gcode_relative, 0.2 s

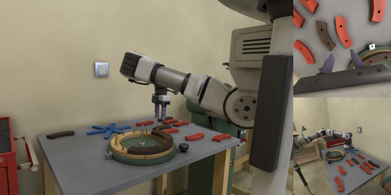R 766 -156 93, 0 0 -100, -99 12 1, 50. Base. Camera -7 499 351, 80 -58 -15, -59 -81 3

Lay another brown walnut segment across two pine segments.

G91 G1 X28.2 Y-32.5 Z-12.8 A0.1 B-0.1 C3.2 S50.0
